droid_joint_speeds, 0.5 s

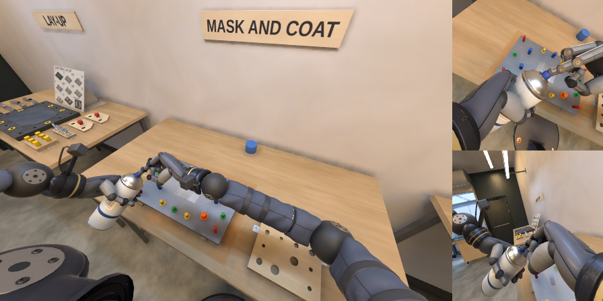R joints 54 -6 -79 89 -137 11 -119, 346 355 233, -41 84 -36, 67 54 51, 0, tips 21 44 80, 17 52 126, 6 43 75, -10 40 66, -23 39 59. L joints 45 127 -76 134 125 -26 36, 296 375 163, 3 -73 -68, -77 -45 45, 23, tips 14 -23 120, 19 -65 121, 5 -57 123, -13 -64 121, -28 -85 109. Torso joints 734. Base. Head 18 41. Camera 131 26 593, 71 23 -66, 31 -95 0

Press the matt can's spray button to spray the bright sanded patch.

[-0.11, -0.11, 0.04, -0.02, -0.11, 0.08, -0.01, 1.00, 0.000, 0.000, 0.000, 0.001, -0.005, -0.002, 0.000, 0.000, 0.000, 0.000, 0.000, 0.000, 0.000, 0.000, 0.000, 0.18, 0.08, -0.19, -0.04, 0.10, -0.11, -0.23, 0.92, 0.000, 0.000, 0.000, 0.000, 0.000, 0.000, 0.000, 0.000, 0.000, 0.000, 0.000, 0.000, 0.000, 0.000, 0.000, 0.000, 0.000, 0.000, 0.000, 0.00, 0.00]
